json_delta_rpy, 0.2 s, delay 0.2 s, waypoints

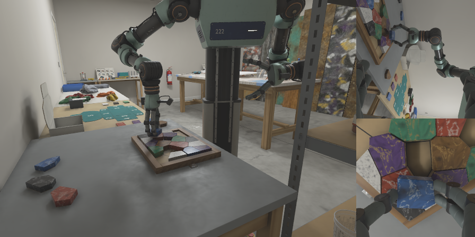R 237 -362 66, 0 0 -100, 98 -21 0, 50, tips 0 -34 146, 12 32 147, -12 35 147. L 202 28 252, 0 -99 -15, -4 -15 99, 126, tips 0 75 145, 12 -74 147, -12 -74 147. Base. Camera 1027 -287 328, -96 3 -27, 4 100 -3

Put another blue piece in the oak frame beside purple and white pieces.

{"right": {"position": {"x": -67.3, "y": 72.6, "z": 0.0}, "rotation": {"roll": -0.1, "pitch": 0.1, "yaw": 32.6}, "grip": 0.28, "thumb": {"thumb_x": 0.0, "thumb_y": 10.2, "thumb_z": -1.7}, "index": {"index_x": 0.0, "index_y": -7.8, "index_z": -1.2}, "middle": {"middle_x": 0.0, "middle_y": -8.6, "middle_z": -1.2}}, "left": {"position": {"x": -0.1, "y": 0.0, "z": 0.0}, "rotation": {"roll": 0.0, "pitch": -0.1, "yaw": 0.0}}, "base": {"forward": -0.5, "left": 0.1, "turn_left": 0.0}}
